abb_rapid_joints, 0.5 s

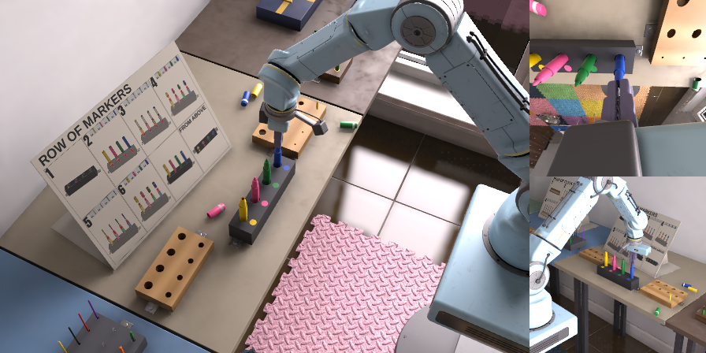R joints 3 43 5 96 -14 47 -23, 609 11 132, 2 4 -100, 22 -97 -3, 3. Torso joints 519. Base. Camera 219 863 1207, 27 -55 -79, -89 -45 0
MoveAbsJ [3.0,42.9,5.1,95.9,-14.3,46.9,-22.9], vmax, fine, tool0;
g_MoveTo 3.3;
Set_torso [518.7];
Set_base [0.0,0.0,0.0];

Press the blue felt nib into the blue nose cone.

MoveAbsJ [3.0,42.9,5.1,96.1,-14.2,46.7,-22.8], vmax, fine, tool0;
g_MoveTo 18.3;
Set_base [0.0,0.1,0.0];
